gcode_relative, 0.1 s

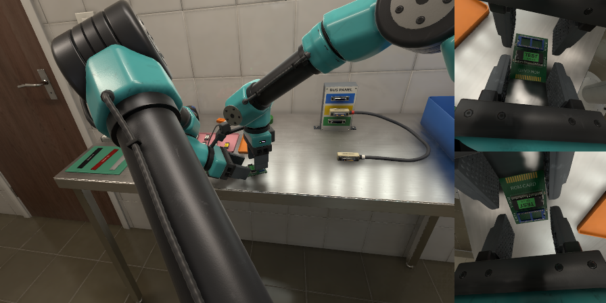R 648 122 38, 0 0 -100, 100 9 0, 50. L 642 173 24, 8 -86 -50, -100 -9 0, 49. Camera 29 258 473, 84 -7 -53, -14 -99 -10

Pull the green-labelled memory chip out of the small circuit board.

T1 G91 G1 X-0.4 Y1.7 Z-1.8
T2 G91 G1 X0.1 Y0.0 Z0.6 A0.0 B0.0 C0.0 S39.5
